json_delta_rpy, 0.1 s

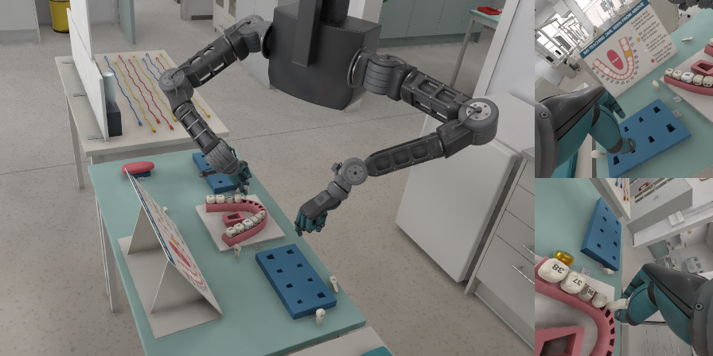R 286 -56 98, -25 40 -88, -85 -53 0, 9, tips 15 30 125, 15 62 125, 7 45 63, -10 43 56. L 413 272 172, 0 1 -100, -87 49 0, 28, tips 15 -17 124, 15 -77 125, 6 -43 74, -10 -40 66. Base. Camera 1443 750 1082, -71 -44 -55, -58 81 9

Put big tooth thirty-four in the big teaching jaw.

{"right": {"position": {"x": -0.3, "y": 0.6, "z": -0.9}, "grip": 0.00}}
